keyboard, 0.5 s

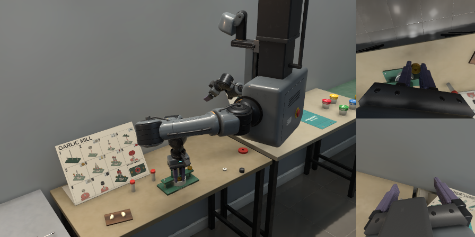R 160 779 1989, -34 58 74, 52 -54 66, 94. L -34 978 1406, -1 100 0, -96 -1 -27, 24. Base. Camera 1919, -2 43 90, 100 4 0

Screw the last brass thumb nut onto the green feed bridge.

L> a57 r7 w63 q40 x23
